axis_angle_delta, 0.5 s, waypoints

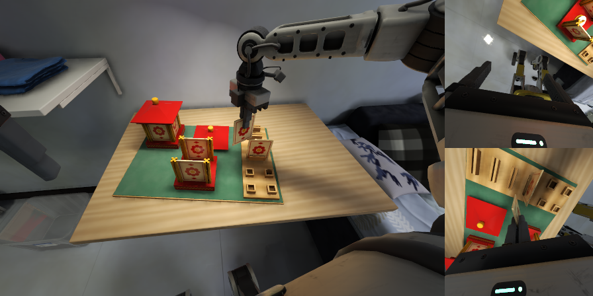R 469 -224 935, 0 0 -100, -98 -22 0, 2. L 287 186 1089, 0 0 -100, 0 -100 0, 110. Base. Head -19 46. Camera 116 -27 1236, 66 -23 -72, -33 -94 0

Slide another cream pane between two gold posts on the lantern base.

right position: -2.1 7.7 3.5; rotation: 0.01 -0.01 1.00 33.2; gripper: 0.0
base: 0.0 0.0 0.0
